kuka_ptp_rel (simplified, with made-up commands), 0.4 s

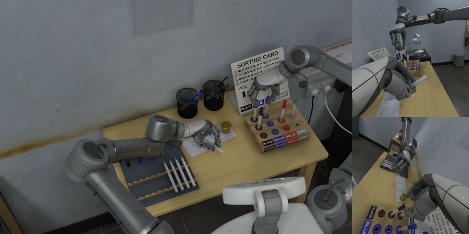R joints 87 84 -83 91 -44 61 125, 591 -286 195, 0 4 -100, 34 94 4, 27, tips 15 29 134, 26 73 135, 7 73 135, -11 43 71. L joints 102 48 -116 107 24 24 93, 532 -72 110, -36 -41 -84, -32 90 -30, 4, tips 17 -41 133, 25 -61 135, 8 -61 135, -11 -39 65. Torso joints 522. Base. Camera -451 394 1602, 60 -20 -77, -35 -94 -3

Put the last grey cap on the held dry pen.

R: GRIP(22.0)
R: SET_thumb({thumb_x 0.7, thumb_y 1.9, thumb_z 0.8})
R: SET_index({index_x 0.0, index_y -1.5, index_z 0.1})
R: SET_middle({middle_x 0.0, middle_y -1.5, middle_z 0.1})
R: SET_ring({ring_x 0.4, ring_y 0.0, ring_z -1.0})
L: PTP_REL {A1 -4.77, A2 0.23, A3 9.81, A4 4.94, A5 -12.69, A6 -10.20, A7 -18.42}
L: GRIP(0.0)
